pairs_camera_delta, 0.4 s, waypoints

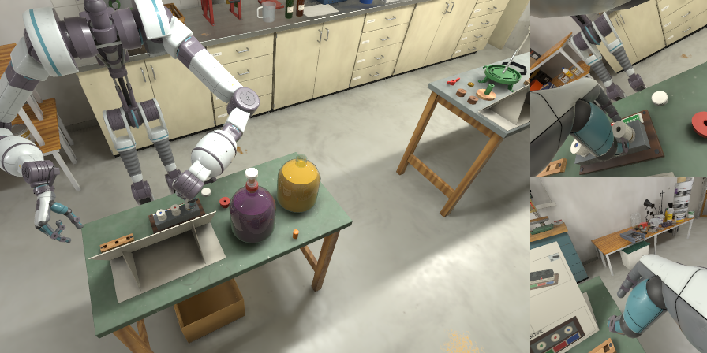R -710 203 1189, 62 66 42, -30 70 -65, 24, tips 21 27 153, 22 89 155, 8 54 93. L -326 104 1371, -1 68 73, 61 58 -53, 19, tips 22 -30 153, 23 -83 155, 9 -56 79. Base. Camera 1185, 1 -68 -74

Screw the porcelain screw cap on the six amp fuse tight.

R: position x=+0 y=+0 z=+1 grip=+1 thumb thumb_x=+0 thumb_y=-1 thumb_z=+0 index index_x=+0 index_y=+0 index_z=+0 middle middle_x=+0 middle_y=+0 middle_z=+0 | L: position x=+0 y=+0 z=+0 rotation rx=+0.0 ry=-19.7 rz=-20.9 grip=+5 thumb thumb_x=+0 thumb_y=+2 thumb_z=+0 index index_x=-1 index_y=-6 index_z=-1 middle middle_x=-1 middle_y=+1 middle_z=+9 | base forward=+0 left=+0 turn_left=+0.0
